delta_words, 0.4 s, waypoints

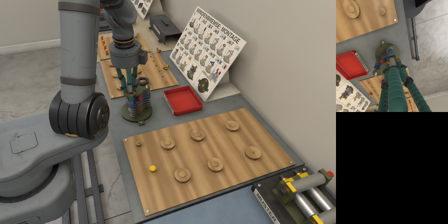R -133 563 703, 0 100 -1, -70 -1 -71, 22. Base. Camera 1549, 1 68 73, 100 -1 0

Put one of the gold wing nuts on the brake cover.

R right 1 up 7 cw 2 open 11
